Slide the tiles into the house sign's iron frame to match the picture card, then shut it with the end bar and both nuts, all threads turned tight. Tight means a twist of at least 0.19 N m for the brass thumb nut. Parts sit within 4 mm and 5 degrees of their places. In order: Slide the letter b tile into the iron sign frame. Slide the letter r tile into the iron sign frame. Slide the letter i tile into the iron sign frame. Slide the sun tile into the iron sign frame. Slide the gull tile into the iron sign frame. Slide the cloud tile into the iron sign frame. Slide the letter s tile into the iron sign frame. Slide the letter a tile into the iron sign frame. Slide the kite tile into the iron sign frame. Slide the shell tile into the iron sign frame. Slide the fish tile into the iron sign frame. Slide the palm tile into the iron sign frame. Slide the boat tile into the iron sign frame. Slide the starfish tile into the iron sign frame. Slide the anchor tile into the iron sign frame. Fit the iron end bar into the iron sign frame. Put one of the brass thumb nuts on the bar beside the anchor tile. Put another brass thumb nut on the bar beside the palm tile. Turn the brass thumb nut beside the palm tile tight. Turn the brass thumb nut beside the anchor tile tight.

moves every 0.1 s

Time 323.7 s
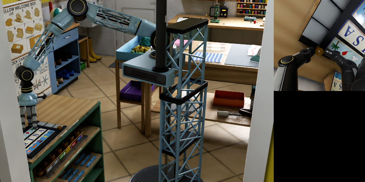C523 R346734682502599490522489403022t500477676i530624657m500522678r470624657e415588739

Rt500499500m500495500
hold
Rm500496500
Rt500506498m500494498r500499501
Rt500514495i500497503m500482493r500495505
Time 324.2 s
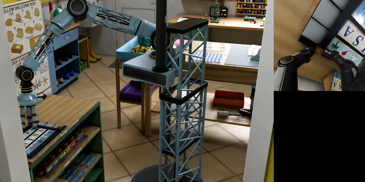C523 R346734682502599490522489403020t500476676i530624657m500519678r470624657e415588739

Rt500522491i500493506m500471486r500493506
Rt500523490i500492507m500468484r500493506
R501502500500502500500i500490508r500492506
R501501500500508500500i500492506r500492506
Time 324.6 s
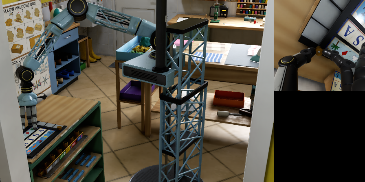C523 R346734682502599489519489402017t500478675i530615666m500518677r470616664e415588739

R501501500501515500500i500493505m500469485r500492506
R501501500501522500500t500521491i500495503r500492505
R501501500500527500500i500497502r500492505
R500501500500529500500i500496502r500493504
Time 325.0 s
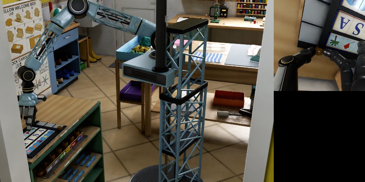C523 R346734682498599489486489402017t500478675i530608670m500518677r470606671e416584735

R501501500500530500500i500495503r500493504
R501501500500530500500
R501501500500529500500i500495503r500495502
R500501500501526500500
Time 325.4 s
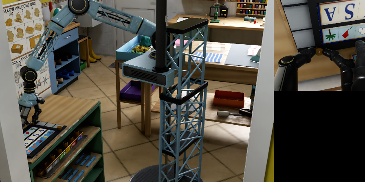C523 R346734682494599491446489416017t500478675i530603673m500518677r470599674e418580727

R501501500501521500500r500497501
R500501500500512500500r500496502
R500501500500505500500
hold
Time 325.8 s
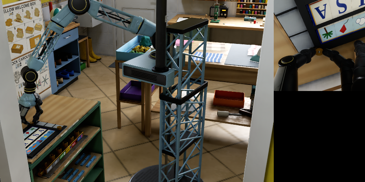C523 R346734682493599492434489426017t500478675i530601674m500518676r470595676e419578723

hold
hold
R500501500500509500500
R500501500500517500500
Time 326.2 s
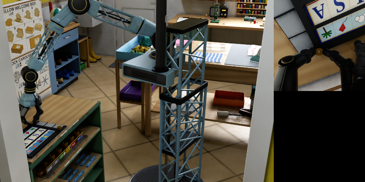C523 R346734682492599492427489432017t500478675i530601674m500518676r470595677e419578721

R500501500501514500500
hold
hold
R500501500
hold
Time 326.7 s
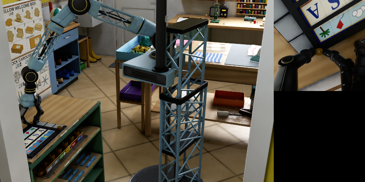C523 R346734682492599494422489438017t500478675i530601674m500518676r470595677e420577718

R500501500500503500500
R501501500500512500500
R501501500500517500500
R500501500500511500500
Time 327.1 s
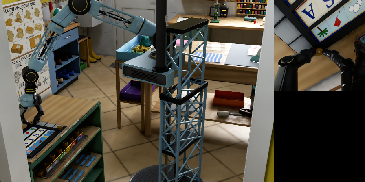C523 R346734682491599495414489450017t500478675i530601674m500518676r470595677e421576715

R500501500
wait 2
Rt500520492m500470487
Rt500510497m500485495
Rt500499500m500499500
Rm500501500
